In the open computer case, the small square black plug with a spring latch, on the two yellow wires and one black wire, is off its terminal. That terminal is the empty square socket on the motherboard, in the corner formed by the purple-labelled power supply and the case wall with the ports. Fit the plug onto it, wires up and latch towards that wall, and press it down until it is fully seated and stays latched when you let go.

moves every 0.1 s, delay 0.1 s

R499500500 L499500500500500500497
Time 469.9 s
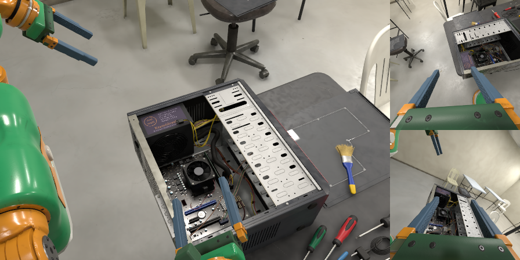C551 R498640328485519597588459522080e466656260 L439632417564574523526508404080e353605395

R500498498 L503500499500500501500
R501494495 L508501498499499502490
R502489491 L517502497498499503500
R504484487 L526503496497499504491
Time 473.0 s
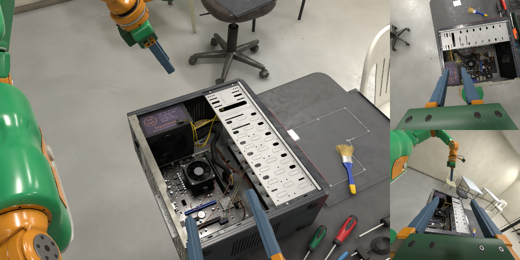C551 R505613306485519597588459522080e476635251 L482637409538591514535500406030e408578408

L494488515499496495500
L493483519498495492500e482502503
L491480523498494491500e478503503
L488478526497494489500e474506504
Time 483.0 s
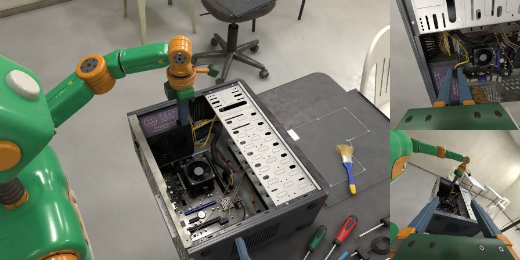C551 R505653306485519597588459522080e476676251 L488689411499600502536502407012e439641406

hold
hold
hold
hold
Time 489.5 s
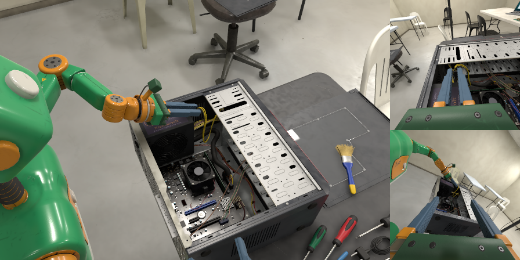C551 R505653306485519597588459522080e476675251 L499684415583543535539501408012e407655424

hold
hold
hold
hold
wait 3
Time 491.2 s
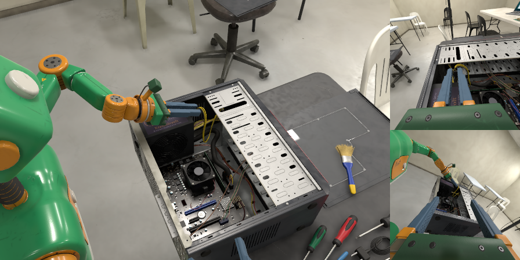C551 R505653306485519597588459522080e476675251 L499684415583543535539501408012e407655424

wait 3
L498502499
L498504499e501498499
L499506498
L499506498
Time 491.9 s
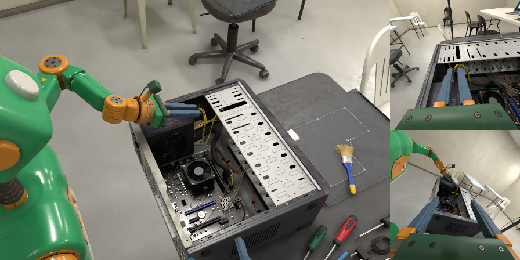C551 R505653306485519597588459522080e476675251 L499685415583543535539501408012e407655424

L498506498
L497505498
L496503498500500501500
L495500498
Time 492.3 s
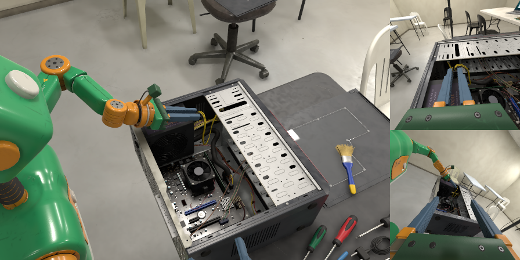C551 R505653306485519597588459522080e476675251 L498688414583543535539501408012e408656424

L495499498499500503500
L494499498498500505500
L493499498496500507500
L494499498495500509496
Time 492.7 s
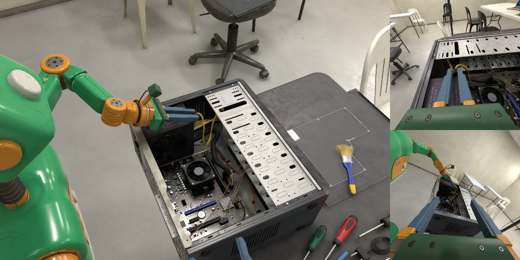C551 R505653306485519597588459522080e476676251 L497688414581547535539501408012e408655424

L494499498495500510508
L493499497496500510500
L493499497496500509500
L495499498496500507500
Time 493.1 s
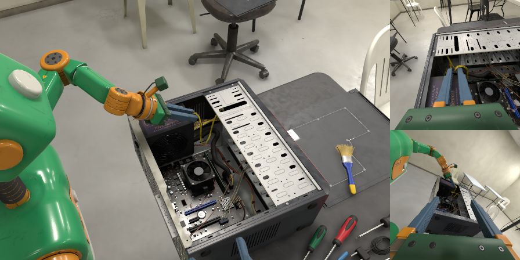C551 R505653306485519597588459522080e476676251 L496688413573560532539501408013e409651424

L499498500498500504497
L502497502
L501495501500500500497
L498493500
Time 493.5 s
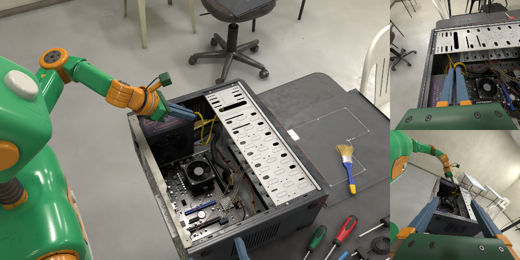C551 R505653306485519597588458522080e476676251 L495687413569566530539501408005e411649423

L495494499499500501500
L492496497498500503500
L489498496498500505500
L489500496498500505500
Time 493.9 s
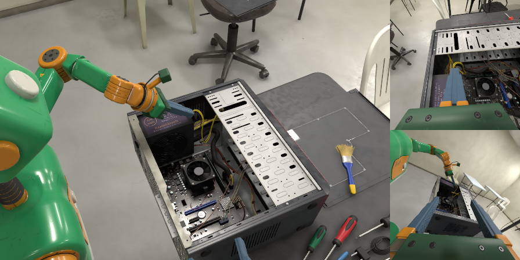C551 R505653306485519597588458522080e476675251 L494684413567568529539501408000e411648423

L493503498
L496505500
L498505500
L499504500500500501500
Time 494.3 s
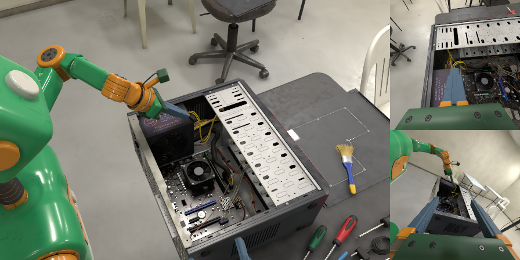C551 R505653306485519597588459522080e476675251 L491685412564572528539501408000e410648423

L499504500
L499504500
L499504501
L499504501
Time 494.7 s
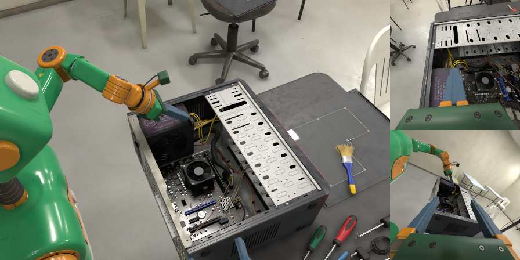C551 R505653306485519597588458522080e476675251 L491687412563572528539501408000e410648423

hold
hold
L500502501
hold
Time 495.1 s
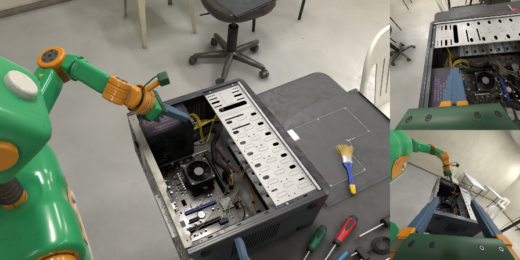C551 R505653306485519597588458522080e476675251 L491687412564572528539501408000e410649423

hold
hold
hold
hold
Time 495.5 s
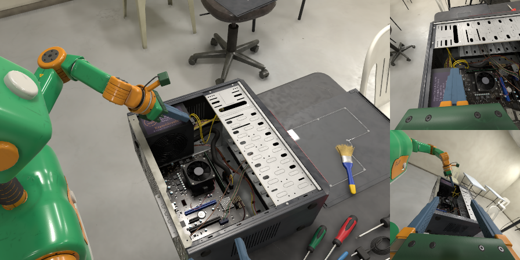C551 R505653306485519597588459522080e476675251 L491688412564572528539501408000e410649423

hold
R499500501
R502500504500500501500
R506501508500502502500
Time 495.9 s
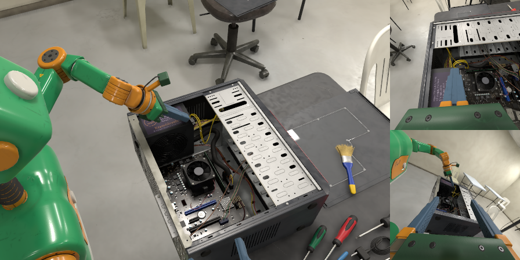C551 R505653306485519597588459522080e476675251 L491688412564572528539501408000e410649423

R510502513500504503500
R515504519500505504500
R519505524500506504500
R522506528499507504500
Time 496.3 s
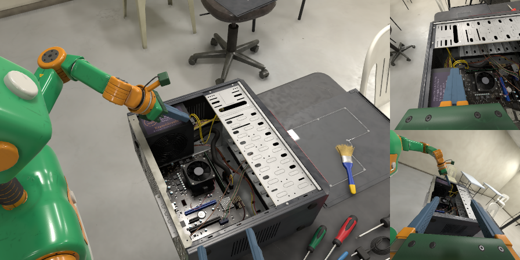C551 R511655313489518598592464517080e477676252 L491688412564572528539501408000e410649423

R525508533499509505500
R527510538499510504500
R527511542498510502500e511500515
R527512545497511500500e511497515 Le499497500
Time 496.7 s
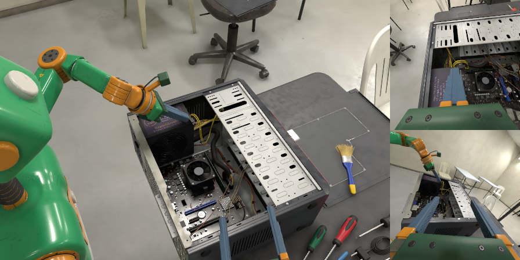C551 R521658325498520598595470508080e482676258 L491688412564572528539501408000e410649423

R526512548497511498500e511496516
R522512550497511495500e511495517
R518510550497510491500e511494518
R514508551497509487500e511491519
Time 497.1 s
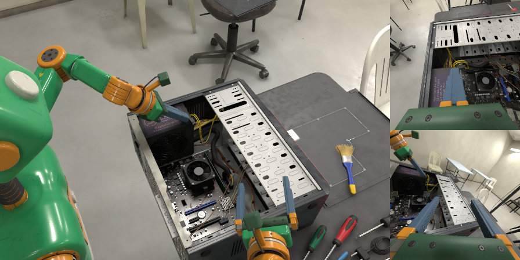C551 R532664345512525596595468497080e487674265 L491688412564572528539501408000e410648423

R508505551498507484500e510489519
R502501550499504481500e509487519
R495498548500502478500e509484520
R487496544500499476500e507483518
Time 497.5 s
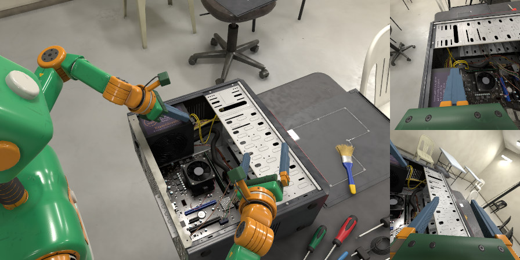C551 R537667370527524593582444491080e492669274 L491688412564572528539501408000e410648423

R480495540501496474500e506482518
R473495536502493474500e504481515
R467497531502489474500e504481515
R463501525501486475500e502480514 Le501500499
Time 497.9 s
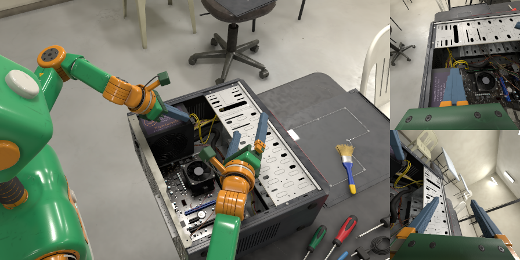C551 R529665387527513595556417496080e495662282 L491688412564572528539501408000e410648423

R461506519500485477500e501479512
R460510512499484480500
R461513506497483482500
R465515500496484484500
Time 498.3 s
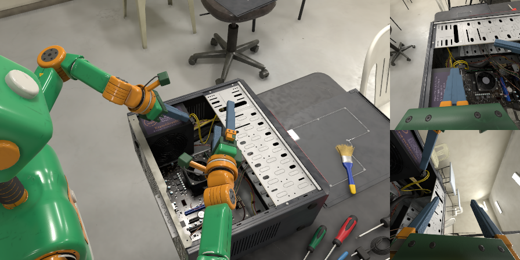C551 R514668395509508599526404506080e496654287 L491688412564572528539501408000e410648423

R469517496496485486500
R474518493496486489500
R480516491495488491500
R484514491495490493500
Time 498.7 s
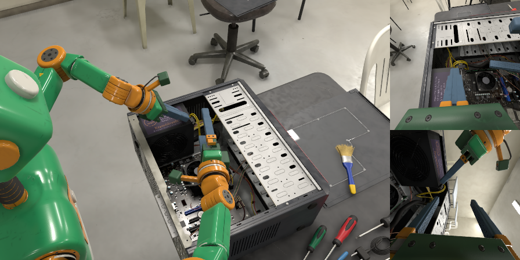C551 R502675394490515598505401515080e495647289 L491688412564572528539501408000e410648423

R488511492496492495500e497488506
R493507494497495497500
R496503497
R498501499500499499500
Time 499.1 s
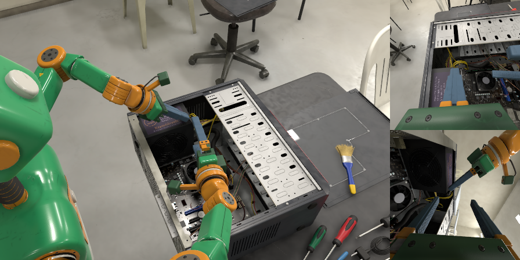C551 R498678391482521596497402520080e494643290 L491688412564572528539501408000e410648423

hold
hold
hold
hold
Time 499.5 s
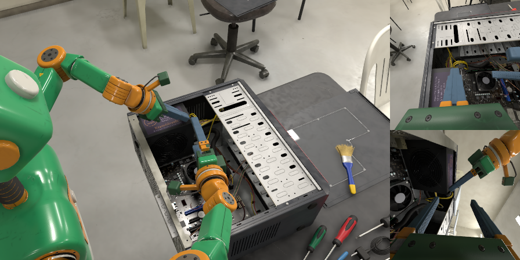C551 R498679391481521596496402520080e494643291 L491688412564572528539501408000e410648423

hold
R500500498
hold
hold
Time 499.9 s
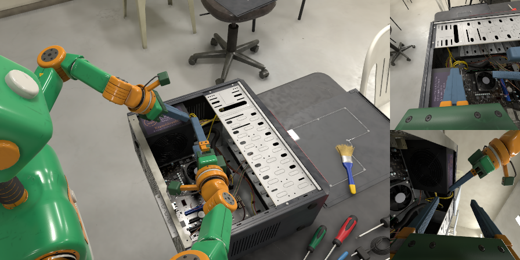C551 R498679391481521596496402520080e494643290 L491688412564572528539501408000e410648423

hold
hold
R498502501498501505493
R497504503496502510479
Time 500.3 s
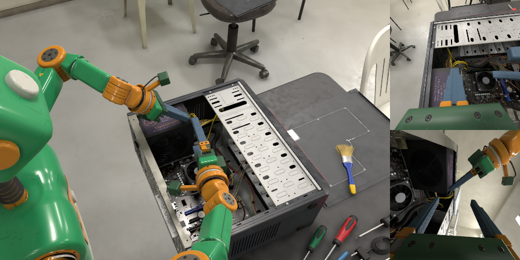C551 R498679391481521596497402520080e494643290 L491688412564572528539501408000e410648423

R496508505494503516500
R494510506493503520487
R494511506493504522500
R494511506492505522486e500505510
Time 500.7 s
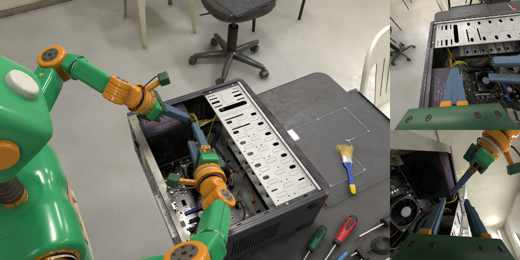C551 R496682393479523595523407528046e494642294 L491688412563572528539501408000e410648423

R494511507492504522500e500507510
R494512507493504523492e499507511
R496514508493504523500e499511513
R497516509492504522493e499513514
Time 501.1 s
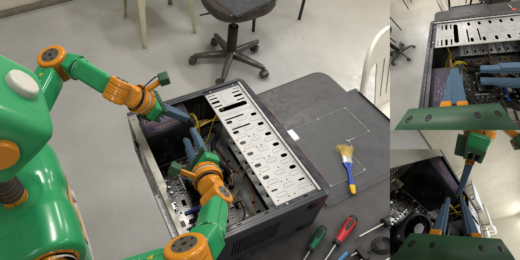C551 R494688397477525594555424534024e494645299 L491688412563572528539501408000e410648423

R498517510492504521500
R500517510493505521500
R502513509495504516500
R504507508496502510500e496511513
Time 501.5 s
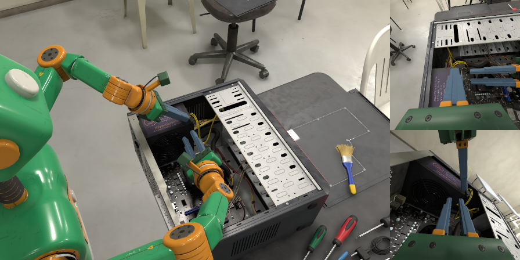C551 R494694401474526593576446537017e493650306 L491688412563572528539501408000e410648423

R506501507498501505500e497510509
R507497505500501502497
R507496504500501500497 L499500499500500500500
R507496503 L499500499
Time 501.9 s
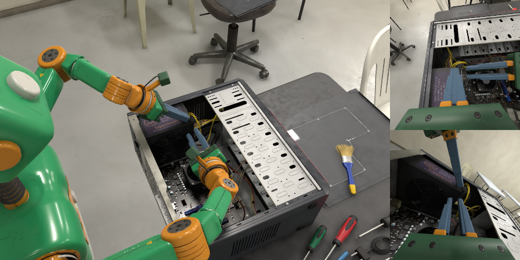C551 R497695405473527593581455537014e491654310 L491688412563572528539501408000e410648423

R505496502
R503497501
hold
hold
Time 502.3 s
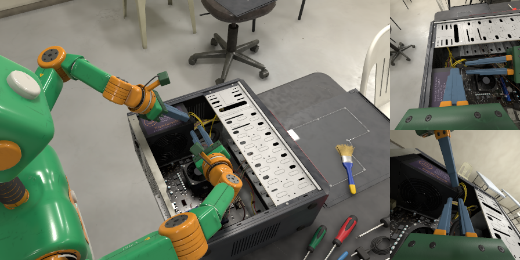C551 R499694406473527592581455537014e490654312 L491688412563572528539501408000e410648423

hold
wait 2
R500500498
R500500497
hold
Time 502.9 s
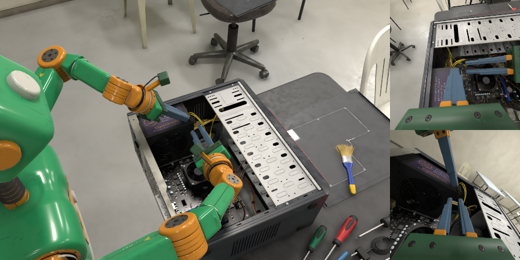C551 R499694406473527593581455537014e490654312 L491688412563572528539501408000e410648423

hold
hold
hold
hold
R498500498500500499500
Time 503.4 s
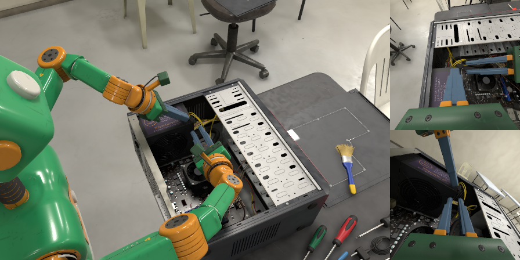C551 R499694406473527593581455536014e490654312 L491688412563572528539501408000e410648423

R496501496
R495503494499500498500
R495503493498500497500
R495501493496500496500
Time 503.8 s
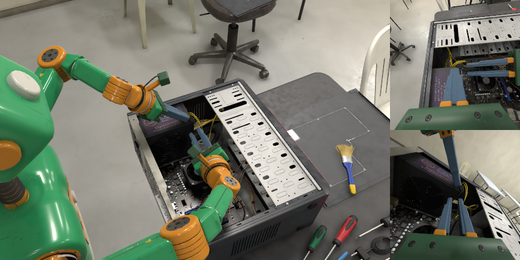C551 R498695404474529592580453537014e491653310 L491688412563572528539501408000e410648423

R496499494495501494500
R498495494494501492500
R499490495493500490500
R500489497492501490500
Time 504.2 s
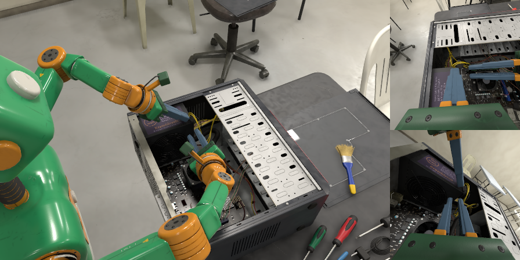C551 R497694402479539590576449540014e491646308 L491688412563572528539501408000e410648423

R501490500492501491500
R501490503493501492500
R502490505495501493500
R502492504496500494500
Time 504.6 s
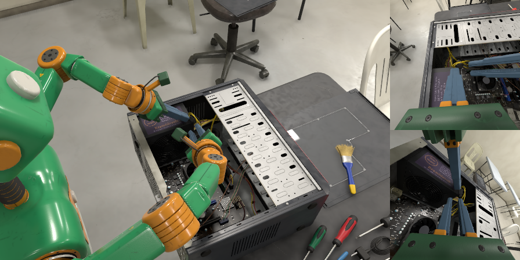C551 R498689404486551585570444545014e486635311 L491688412563572528539501408000e410648423

R502494503497500496500
R500496501
hold
hold
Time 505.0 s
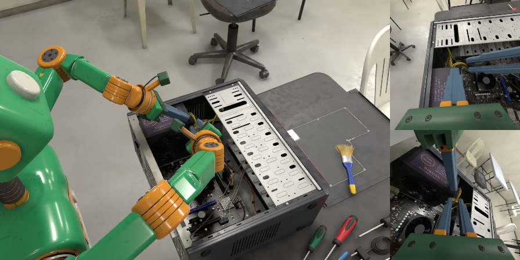C551 R499686405488555583567443547014e482632315 L491688412563572528539501408000e410648423

R500500498
hold
hold
R500500498500502503503
R500500497499504507506
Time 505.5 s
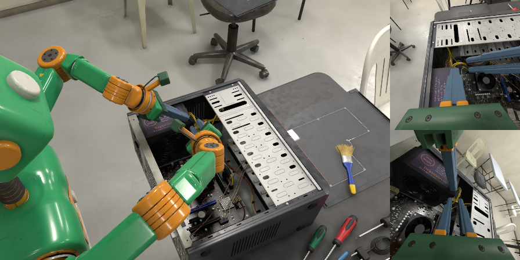C551 R499686405488554583567443547014e482632315 L491688412563572528539501408000e410648423

R501501496498506511500
R501501495498507514504
R502501495498508516500
R502501495498509517503
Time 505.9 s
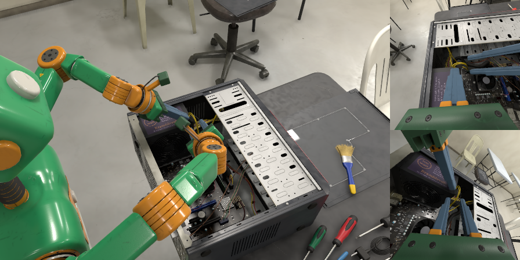C551 R499687404487554583579455542024e483632314 L491688412563572528539501408000e410648423

R501502496499508516500
R501503498499508516500
R501505500498508516500
R501507501498508516504
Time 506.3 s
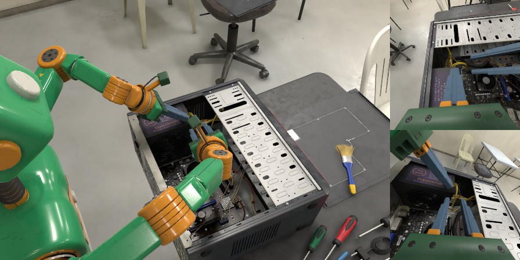C551 R500688403484552584592477532027e484635313 L491688412563572528539501408000e410648423

R501506502498507514500
R500506503499506511500
R499506506499504506500
R498505508
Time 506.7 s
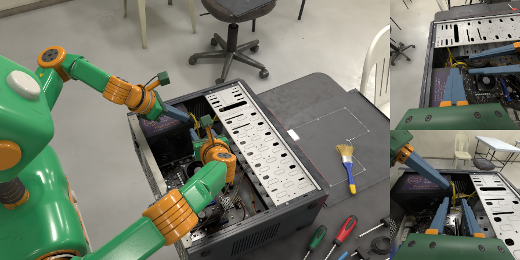C551 R501691404482550585597498522031e485639315 L491688412563572528539501408000e410648423

R497504507
R497503504
hold
hold
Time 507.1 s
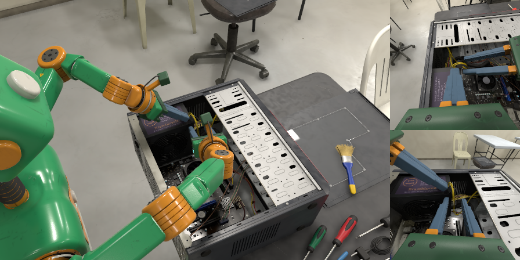C551 R500693408482550585598500521031e484642318 L491688412563572528539501408000e410648423

hold
hold
hold
R499500499501500500494
hold
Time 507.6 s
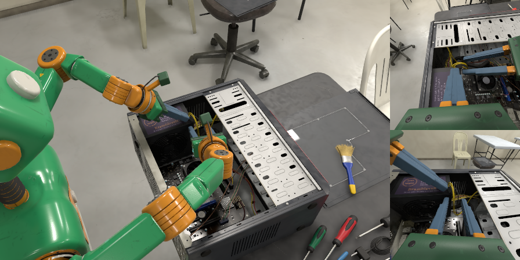C551 R500693408482550585598500521031e484642318 L491688412563572528539501408000e410648423

hold
R499499498500500500494
hold
R499500498500500500494
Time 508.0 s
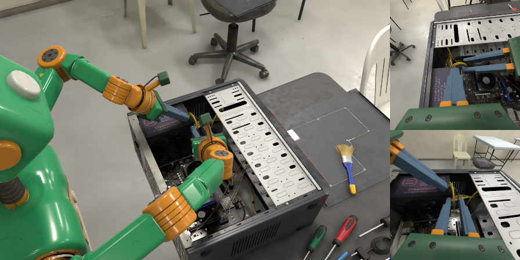C551 R500693408482550585598500521019e485642318 L491688412563572528539501408000e410648423

hold
R499500498500500500496
hold
R500499499500500500497
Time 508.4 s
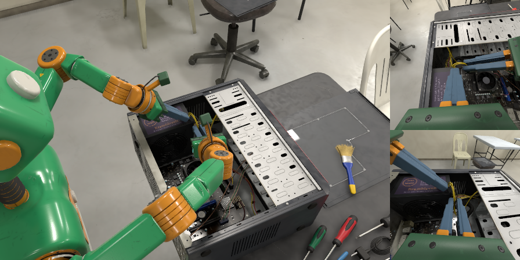C551 R500693408482550585598500521008e485642318 L491688412563572528539501408000e410648423

hold
R499500498500500500497
hold
hold
